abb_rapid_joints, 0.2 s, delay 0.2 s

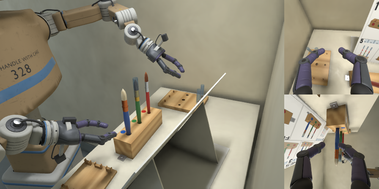R joints 76 73 -111 138 9 -26 -22, 401 -180 137, 68 61 -41, -67 74 0, 36, tips 0 -26 146, 0 26 147. L joints 102 25 -102 91 -44 -31 -139, 618 118 191, 77 -24 -60, -29 -96 0, 37, tips 0 27 146, 0 -26 147. Torso joints 457. Base. Camera 588 -657 509, -14 87 -47, 99 12 -7
T_ROB_R: MoveAbsJ [76.0,72.9,-111.3,138.0,9.0,-26.5,-22.5], vmax, fine, tool0;
T_ROB_R: g_MoveTo 35.6;
T_ROB_R: Set_thumb [0.0,-26.1,146.3];
T_ROB_R: Set_index [0.0,26.0,146.6];
T_ROB_L: MoveAbsJ [101.6,25.0,-101.9,91.3,-44.0,-30.6,-138.9], vmax, fine, tool0;
T_ROB_L: g_MoveTo 36.8;
T_ROB_L: Set_thumb [0.0,27.1,146.2];
T_ROB_L: Set_index [0.0,-26.4,146.6];
Set_torso [457.1];
Set_base [0.0,0.0,0.0];

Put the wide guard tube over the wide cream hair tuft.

T_ROB_R: MoveAbsJ [75.8,72.8,-111.3,137.9,9.3,-26.4,-22.7], vmax, fine, tool0;
T_ROB_R: Set_thumb [0.0,-26.1,146.4];
T_ROB_R: Set_index [0.0,26.2,146.6];
T_ROB_L: MoveAbsJ [92.2,23.3,-107.7,75.1,-29.6,-31.5,-146.4], vmax, fine, tool0;
T_ROB_L: g_MoveTo 36.7;
T_ROB_L: Set_index [0.0,-26.3,147.1];
